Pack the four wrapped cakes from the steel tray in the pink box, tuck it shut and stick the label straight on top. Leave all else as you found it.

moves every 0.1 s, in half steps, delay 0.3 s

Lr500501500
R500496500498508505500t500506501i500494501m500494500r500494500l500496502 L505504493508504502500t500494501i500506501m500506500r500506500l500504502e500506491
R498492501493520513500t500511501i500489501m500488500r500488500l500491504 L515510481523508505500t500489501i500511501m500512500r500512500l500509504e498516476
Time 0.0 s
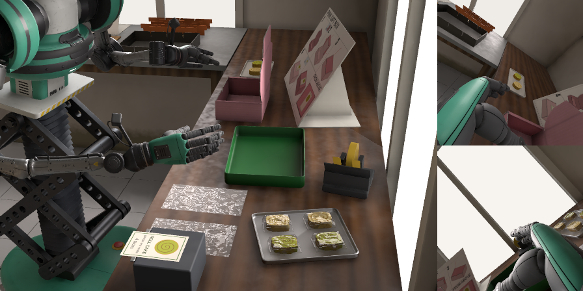C527 R485646553569498572569471433096t515488623i521606624m504606625r487607622l472604602e353651531 L491642682592535515519491402096t515512623i521394624m504394625r487393622l472396602e399646710

R498490501490530519500t500511501i500488501m500488500r500488500 L521512471533512507500t500488501i500512501m500512500r500512500e494522464
R498488501489532522500t500512500i500488500m500488500r500488500l500496502 L523510467535514506500t500487500i500512500m500512500r500512500e491522462
R500488500490532524500t500512500i500489500m500488500r500488500l501494503 L522506465536518503500t500488500i500511500m500512500r500512500l501506503e497514477
R500488500489530526500t500512500i500489500m500488500r500488500l501490503 L523502463535520502500t500488500i500511500m500512500r500512500l501510503e512502498
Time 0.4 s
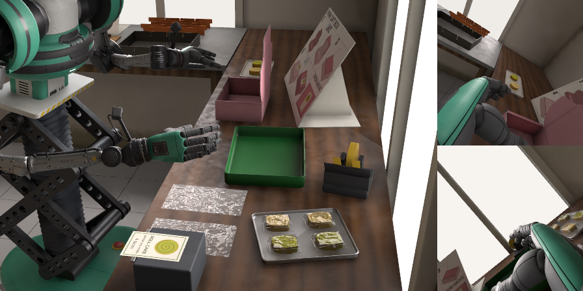C527 R485645552577507563563473427082t515498624i521595626m504596625r487596622l472597606e350653537 L494644679592536516515505401082t515502624i521405626m504404625r487404622l472403606e398648705

R503486501490530528500t500505500i500499500m500499500r500495500l500490502 L520498462536520499500t500488500i500511500m500512500r500512500l501515502
R501486502491528530500t501516499i500493500m500497500r500495500l500491501 L520494462535520497500t500489500i500511500m500512500r500512500l500514501
R501490502492524532500t500503500i500496500m500496500l500497500e531510524 L518494463534522495500t500490500i500512500m500512500r500512500l500512500
R500490500490522533500t500508499i500494499m500495499l500497500e540506494 L516490462531522495500t500491500i500511500m500511500r500510500l500511500
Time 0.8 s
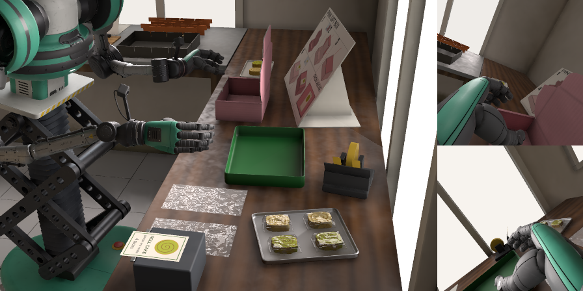C527 R486643551586528542548479415058t515511624i521584626m504585625r488583622l473585609e350657550 L499644670593534513501533406050t515485624i521421626m504421625r488421622l473418609e400650703

R502488499491518534500t501520496i500487498m500490499e550502475 L515488460530524493500t500492500i500506500m500505500r500505500l500504500
R502488499492516536500t500497500i500501500m500499500l500499500e561498469 L514488458532524492500t500497500i500503500m500503500r500503500l500504500
R502490499491512539500e568496475 L512486459532524492500t500501500i500502500
R499492498492506541500e571496484 L509488461532524492500t500496499i500504499m500503499l500503500
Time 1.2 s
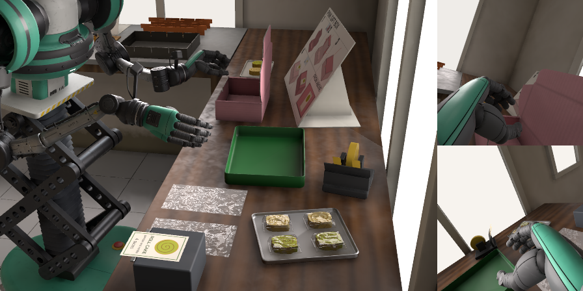C527 R486641551582550527540483410031t516528623i521572624m504576625r488580622l473582609e358658552 L503642662596528505489554417027t515475625i521433626m504432625r488432622l473428609e405648707

R497492499492500541500e569492485 L509488461530526493500t500498500i500501500m500501500
R498492496494494540500e568486470 L508488459530526493500t500495499i500502499m500501499
R496494493493486538500e560482463 L506486460529526491500t500500501i500498500m500499500
R494496489494480535500e549480464 L503490460529526491500t500501500
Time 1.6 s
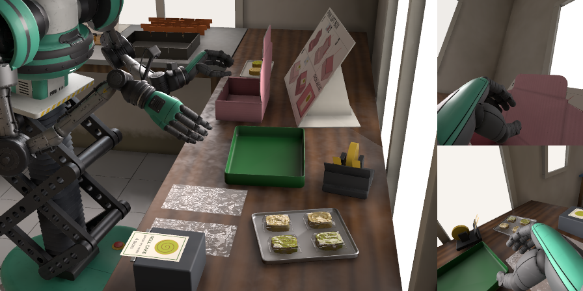C527 R485641550569569521540488409049t515515624i521579625m504579625r488580622l473582609e371657548 L505640654597523496480570431023t515473624i521435625m504434625r488433622l473431609e410644712

R493496488494474531500e537480468 L503490460530524493500
R492496486492470527500e528478460 L501492461530524493500
R491496484492466523500e519476451 L501494463530526493500
R491496484493466520500e511476453 L501494463530526493500
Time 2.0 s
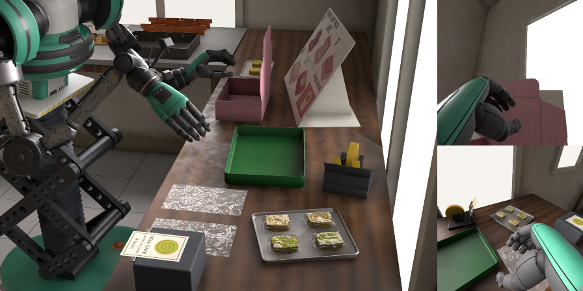C527 R483641549547585525553496415050t515515624i521579625m504579625r488580622l473582609e382653541 L506637646597520484475584452024t515473624i521434625m504434625r488433622l473431609e415639716

R491496484491464516500 L501496463531526495500
R490496485490462515500 L500496466531526495500
R490498485489462513500 L499498469531526495500
R490498482490464510500 L499500469531524495500
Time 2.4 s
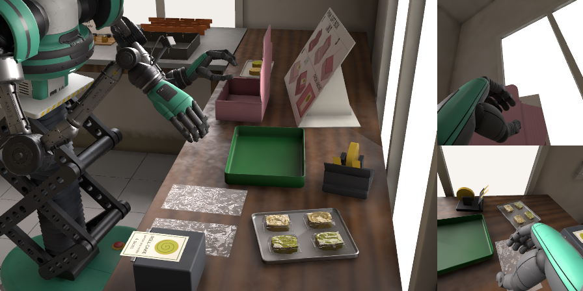C527 R481640546528592528572500430050t515515624i521579625m504579625r488580622l473582609e384649532 L506636637594521471472593476025t515473624i521434625m504434625r488433622l473431609e420633721

R490496482489462508500 L498502471532524496500
R490496482488462507500 L498502471533524498500
R490496482487462505500 L498502476531524499500
R489498483487462505500 L499504478531524499500
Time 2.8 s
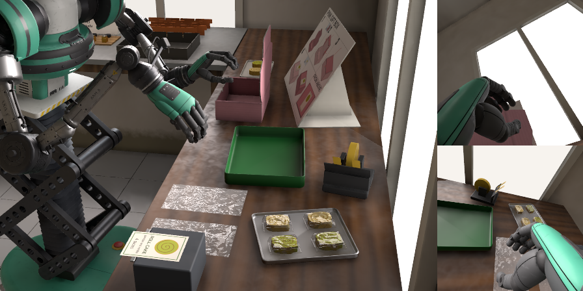C527 R478640542513596526588502452050t515515624i521579625m504579625r488580622l473582609e384645526 L506636630588525461474596502025t515473624i521434625m504434625r488433622l473431609e424626725

R489496483486462503500 L499506482531522499500
R490496482485464501500 L500506484534522500500
R490496482485464501500 L501504486534522500500
R488496482485464501500 L501504488533522502500
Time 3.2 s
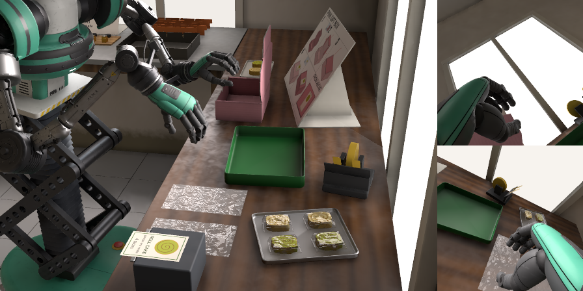C527 R476639538503598518598501481050t515515624i521579625m504579625r488580622l473582609e383641520 L505638625581536454477592531025t515473624i521434625m504434625r488433622l473431609e429618729

R488496482484462500500 L501506493533522502500
R488496482484462500500 L500504496533522502500
R488496482483464498500 L500502500534520504500
R487496480483464498500 L499502503534520504500
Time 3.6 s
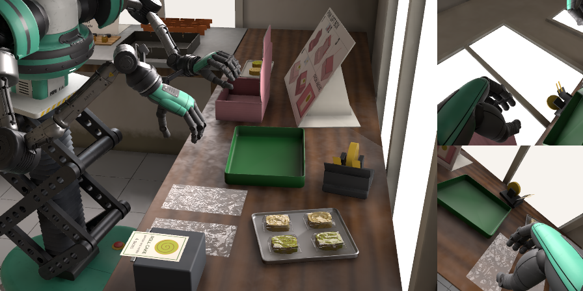C527 R473639534499600506600500507050t515515624i521579625m504579625r488580622l473582609e382638516 L505640622573548452483581556025t515473624i521434625m504434625r488433622l473431609e433608731

R487496480482464496500 L498500505535520506500
R486494478482464496500 L498498508533520507500
R487494480481464494500 L495496512533520507500
R486496478481466494500 L495498516533520507500
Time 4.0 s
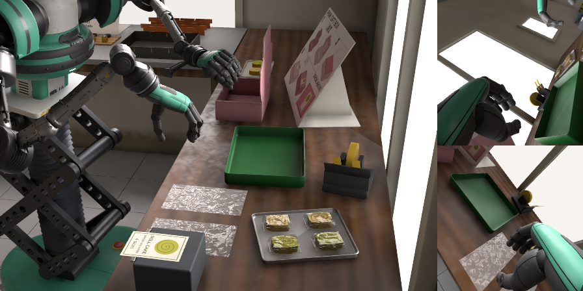C527 R471638530501600494595501532050t515515624i521579625m504579625r488580622l473582609e379635511 L505641623565562456490565576025t515473624i521434625m504434625r488433622l473431609e435597733

R488496482484470495500 L495496516529518507500
R491496487488476495500e493494492 L494496515523514505500e496480502
R493496490491482496500e490496494 L496494514518512504500e493490504
R493498490491484496500e494496497 L496494514515512503500e493496504
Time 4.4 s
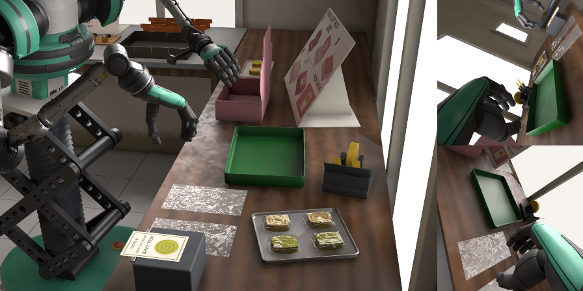C527 R469637525507598483586503551050t515515624i521579625m504579625r488580622l473582609e376632508 L503641626557573462497548588025t515473624i521434625m504434625r488433622l473431609e436587733

R491498487488480495500e486492491 L494494519517514507500e493494504
R489498483485472494500 L489492526523518508500
R489496483485474494500 L488490536528522510500
L487490543530526509500
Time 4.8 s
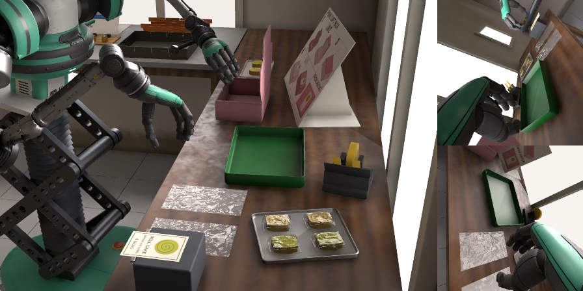C527 R467637523513597478578504562050t515515624i521579625m504579625r488580622l473582609e374631507 L502640629551579466504537593025t515473624i521434625m504434625r488433622l473431609e435585734

L489492551528528510500
R500500500 L489496560526530511500
L491504575525530512500
L494510594522532511500
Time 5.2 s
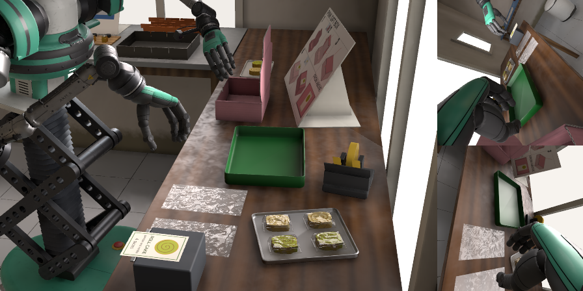C527 R466636521518595473571506570050t515515624i521579625m504579625r488580622l473582609e371629506 L499639638541588475519518596025t515473624i521434625m504434625r488433622l473431609e433581734

L495512583515526510500
L498508547
hold
hold
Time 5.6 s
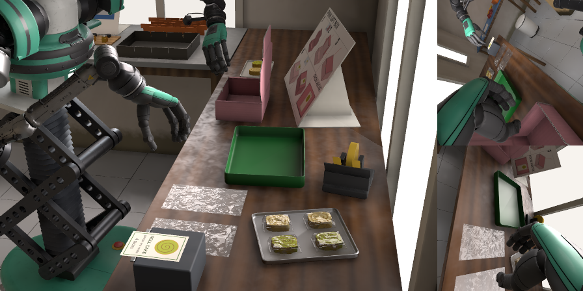C527 R466636521518595473571506570050t515515624i521579625m504579625r488580622l473582609e371629506 L497640654530593481538507592025t515473624i521434625m504434625r488433622l473431609e431578735

hold
B500499502
B502497509
L500500500500502500500 B504493520
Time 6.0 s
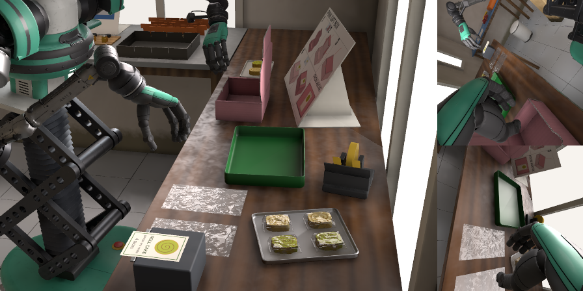C527 R466636521518595473571506570050t515515624i521579625m504579625r488580622l473582609e371629506 L497641656529594481539507592025t515473624i521434625m504434625r488433622l473431609e431578735

B507488532
L501500497 B509484542
B511481551
B513479560
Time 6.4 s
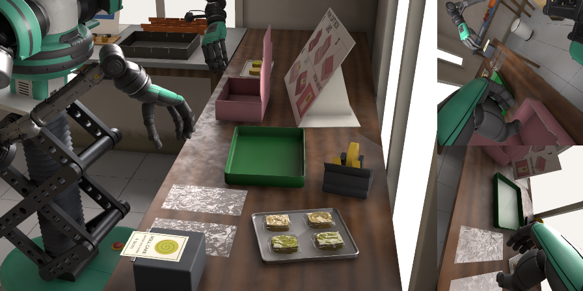C527 R473636524520595475566506575050t515515624i521579625m504579625r488580622l473582609e378629503 L495641661530594483534507594025t515473624i521434625m504434625r488433622l473431609e426578735

B515476568
B517474574
B518472579
B519471583
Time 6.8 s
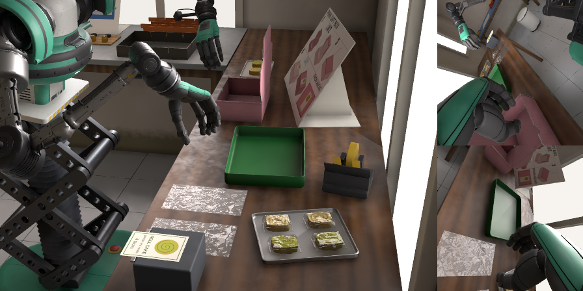C527 R491636532524595478552506585050t515515624i521579625m504579625r488580622l473582609e399629496 L488641671532594488517507598025t515473624i521434625m504434625r488433622l473431609e409578732

B519470585
B519469586
B519470585
B519471582
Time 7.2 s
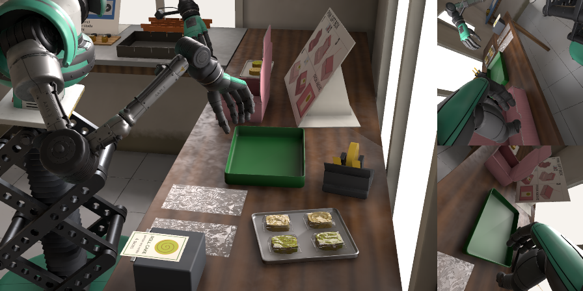C527 R512636549528595485531506595050t515515624i521579625m504579625r488580622l473582609e430629492 L477641683534594496493507600025t515473624i521434625m504434625r488433622l473431609e385578725

B518473577
L501500502 B516474572
B514477565
B512479557
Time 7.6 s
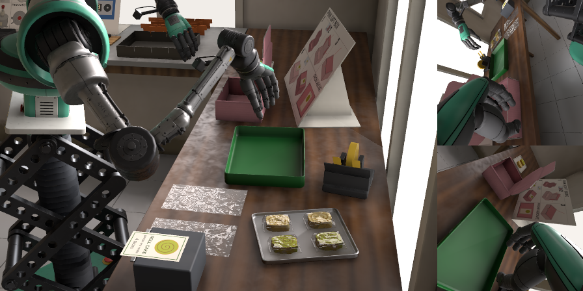C527 R526636566531595491511506599050t515515624i521579625m504579625r488580622l473582609e462629495 L465641691534594503474507596025t515473624i521434625m504434625r488433622l473431609e364578711

B510483548
B508486538
B506490527
B504494516
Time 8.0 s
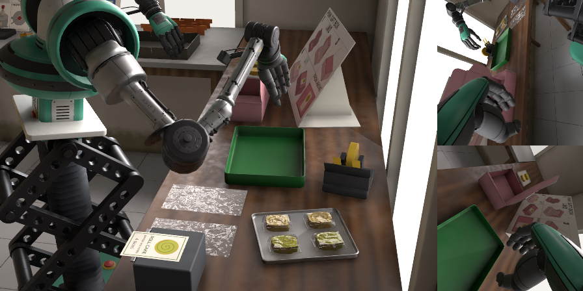C527 R535636583532595496495506600050t515515624i521579625m504579625r488580622l473582609e483629502 L454641696533594509458507590025t515473624i521434625m504434625r488433622l473431609e351578699

hold
hold
hold
hold
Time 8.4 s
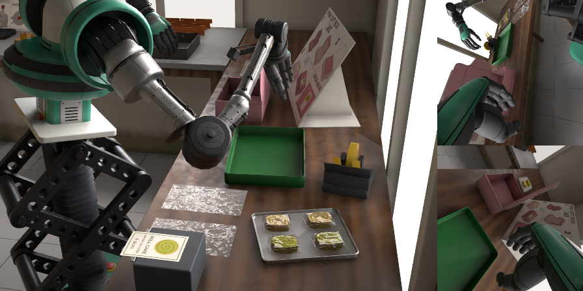C527 R537636589532595498489506599050t515515624i521579625m504579625r488580622l473582609e490629505 L450641697533594510453507588025t515473624i521434625m504434625r488433622l473431609e348578695

hold
hold
hold
hold
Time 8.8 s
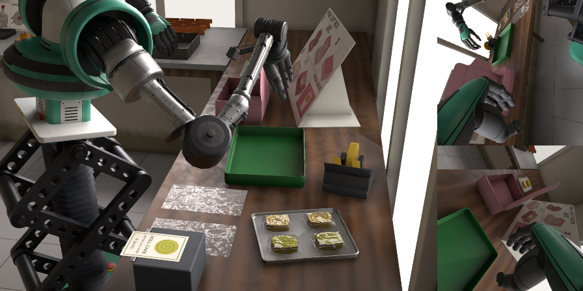C527 R537636589532595498489506599050t515515624i521579625m504579625r488580622l473582609e490629505 L450641697533594510453507588025t515473624i521434625m504434625r488433622l473431609e348578695

R496494454
R492490409499498503500
R488490381e446486422
R487494380497498504500e440496435
R486500382e434508449
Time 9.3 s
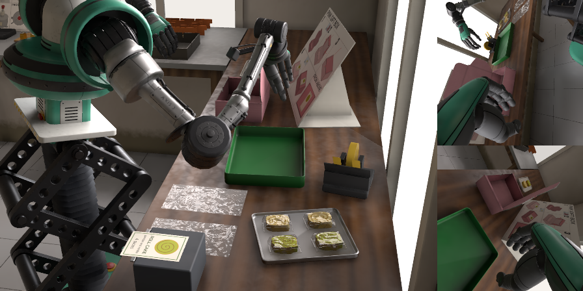C527 R537636583532595498489506599050t515515624i521579625m504579625r488580622l473582609e486628498 L451641697533594510453507588025t515473624i521434625m504434625r488433622l473431609e348578695

R485504385e430518463
R483512384499502503500e428526476
R483518384e428528484
R481526385496502502500e429528491
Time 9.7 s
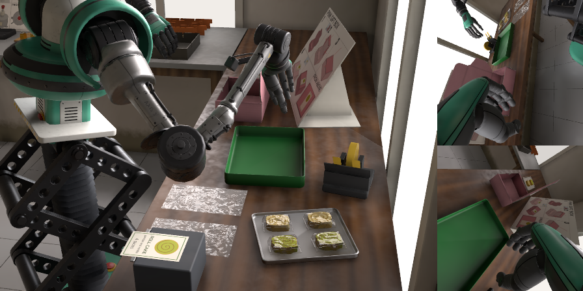C527 R534635557531595498488506599050t515515624i521579625m504579625r488580622l473582609e473630487 L450641697533594510453507588025t515473624i521434625m504434625r488433622l473431609e348578695

R479530386496502500500
R477538390497504499500e424512486
R478542392e423500480
R476546393498504501500e430502488
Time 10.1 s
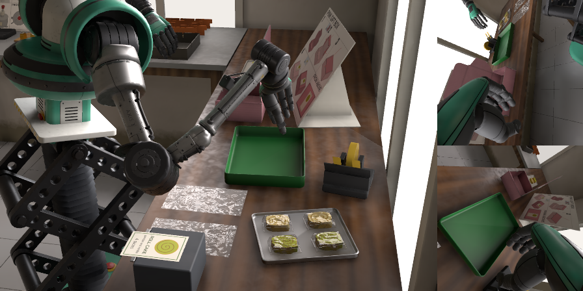C527 R531639534530595497489506599050t515515624i521579625m504579625r488580622l473582609e458636485 L450641697533594510453507588025t515473624i521434625m504434625r488433622l473431609e348578695

R474550393500504500500e436508500
R474556398499504498500
R476552406499504498500
R485534438
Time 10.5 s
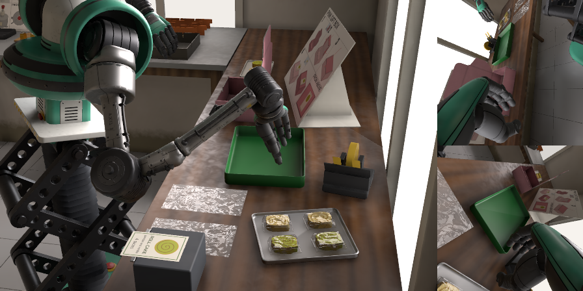C527 R526649512531595497492506600050t515515624i521579625m504579625r488580622l473582609e443637483 L450641697533594510453507588025t515473624i521434625m504434625r488433622l473431609e348578695

R493514474
hold
hold
R519526497501500515500e522474474
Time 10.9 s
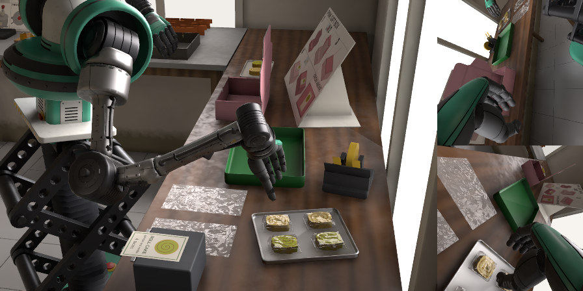C527 R523656499532595497494506600050t515515624i521579625m504579625r488580622l473582609e437638484 L450641697533594510453507588025t515473624i521434625m504434625r488433622l473431609e348578695

R535552493505498529500e551458463
R535570493508498536500e563466473
R520568496508498532500e556482490
R508556498505498522500
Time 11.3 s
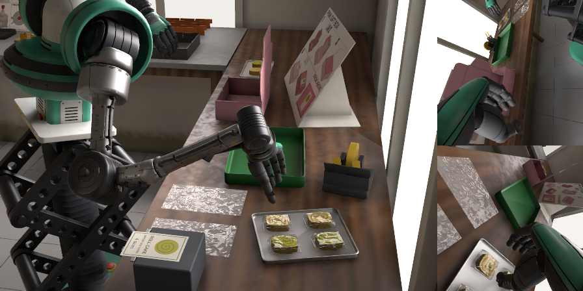C527 R525659499526597497493505600050t515515624i521579625m504579625r488580622l473582609e442634480 L450641697533594510453507588025t515473624i521434625m504434625r488433622l473431609e348578695

R503538501501500511500
R500532500500500504500
R500530500502500504500
R500520500501500502500
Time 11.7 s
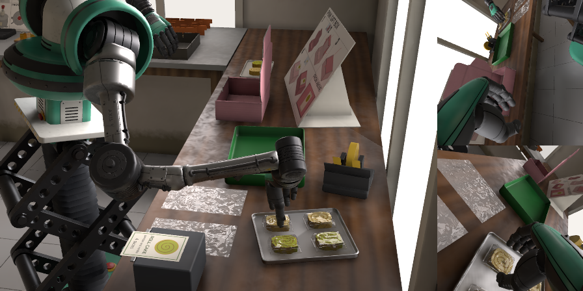C527 R528672498506600502491499600050t515515624i521579625m504579625r488580622l473582609e450631479 L451641697533594510453507588025t515473624i521434625m504434625r488433622l473431609e348578695

hold
R500510500
Rt499500501
hold
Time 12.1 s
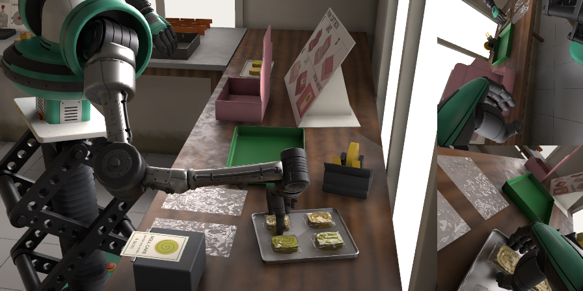C527 R528676498504600501492499600050t516514624i521579625m504579625r488580622l473582609e450632480 L450641697533594510453507588025t515473624i521434625m504434625r488433622l473431609e348578695

R498504496
R495498496t499502500i500497500m500497500r500497500l500497500
R498498496t500505500i500495500m500495500r500495500l500495500
Ri500495500r500495500
R500498500t500505500i500495500m500495500r500495500l500495500
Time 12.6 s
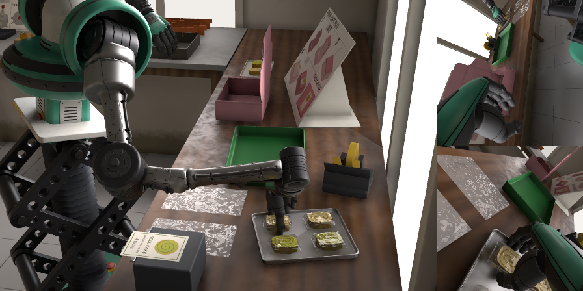C527 R527675498504600501492499600048t515516625i521579625m504579625r488579622l473581609e450632480 L450641697533594510453507588025t515473624i521434625m504434625r488433622l473431609e348578695

Rt500505500i500496500
Rt500501500i500499500m500499500r500495500l500494500
R500494500t500502500i500499500r500495500l500495500
R500464504i500498500m500499500r500495500l500495500
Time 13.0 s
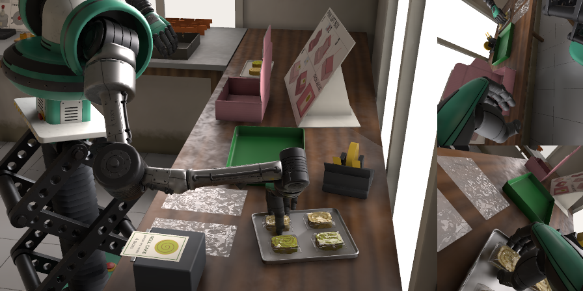C527 R527675497504600502492498600039t515519625i521573626m504573625r488573622l473575609e450632480 L450641697533594510453507588025t515473624i521434625m504434625r488433622l473431609e348578695

R501436515501498497500t500503499
R507436551502494487500
R513452586503490480500m500499500r500498500l500499500
R515464608505488475500
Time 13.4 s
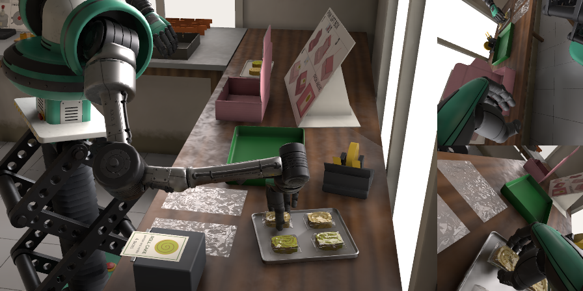C527 R528667500505600502491498600037t515520625i521572626m504572625r487568622l473569609e450631479 L450641697533594511453506588025t515473624i521434625m504434625r488433622l473431609e348578695

R514468613506488474500
R509470613506488474500
R505470614506488474500t500502500
R500470614506488474500
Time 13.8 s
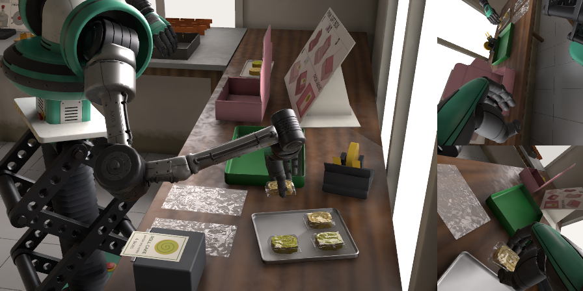C527 R531660519520598506483498599036t515520624i521572626m504572625r487567622l473568609e450634482 L450641697533594510453506588025t515473624i521434625m504434625r488433622l473431609e348578695

R497474616506490474500
R492476616506490474500
R485478615507490476500
R480478613508492477500
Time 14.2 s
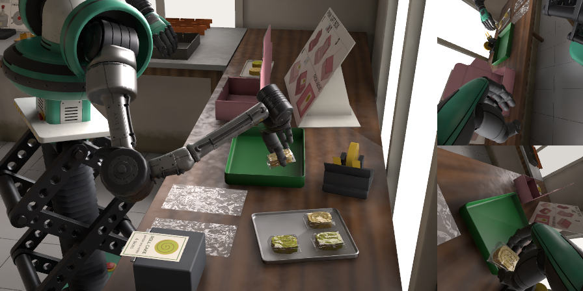C527 R532654542536593511475498597036t515521624i521572626m504572625r487567622l473568609e452638485 L450641697533594511453506588025t515473624i521434625m504434625r488433622l473431609e348578695

R475482614507492480500t500502500
R469484615507494480500
R465486612507494483500
R461490612506496485500i500498500m500499500
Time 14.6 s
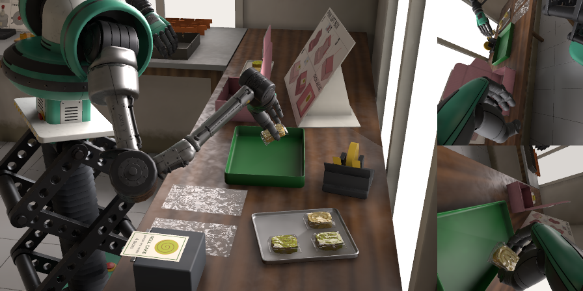C527 R528650565549585517469499595036t515521624i521572626m504572625r487567622l473568609e455640489 L450641697533594511453506588025t515473624i521434625m504434625r488433622l473431609e348578695

R458494611506498490500t500502500
R456496612505500493500l500499500e529530557
R455498611505502497500t500503500r500498500e527536574
R458502611504506503500m500499500e526538590
